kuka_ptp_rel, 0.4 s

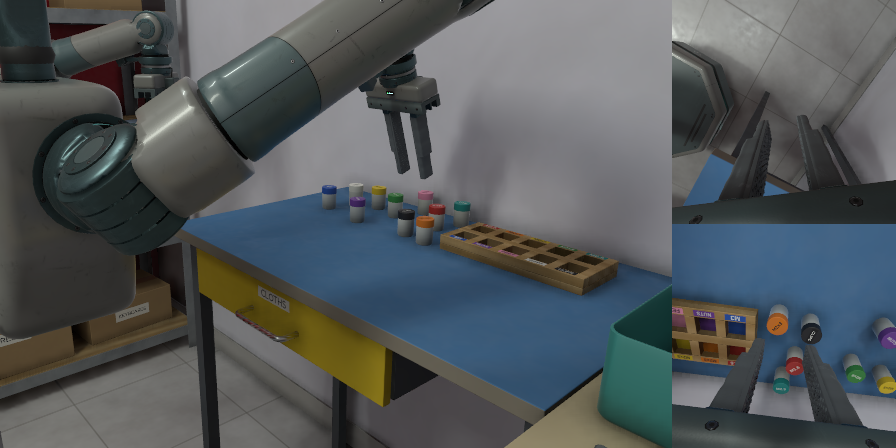R joints 129 27 -118 102 105 -70 68, 648 -123 927, 30 -1 -95, 1 100 -1, 44. L joints 119 77 -94 123 109 -106 -2, 424 433 906, 0 -1 -100, 77 64 0, 30. Torso joints 486. Base. Camera -155 -825 1155, 63 72 -30, 75 -66 1

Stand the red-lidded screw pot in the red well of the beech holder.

R: PTP_REL {A1 -0.07, A2 -0.10, A3 -0.01, A4 -0.13, A5 0.02, A6 -0.01, A7 -0.04}
L: PTP_REL {A1 -0.07, A2 0.01, A3 -0.05, A4 -0.10, A5 -0.07, A6 0.04, A7 -0.13}
SET_base({forward 15.2, left 11.1, turn_left 0.01})
